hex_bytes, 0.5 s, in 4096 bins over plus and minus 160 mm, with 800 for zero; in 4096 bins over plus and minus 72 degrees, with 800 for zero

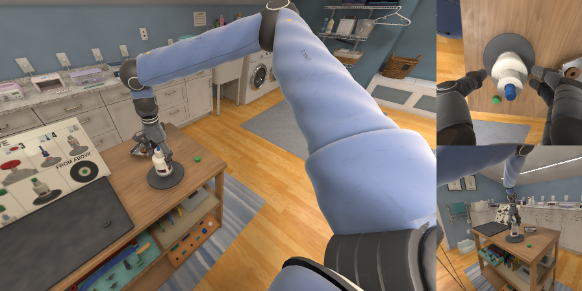R -259 518 541, -1 100 0, -76 -1 65, 88, tips 0 -56 177, 15 55 178, -15 54 178. Camera 1430, 0 65 76, 100 0 0

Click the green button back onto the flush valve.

54A7896CC6C5792634A4580090180180070D800800709801
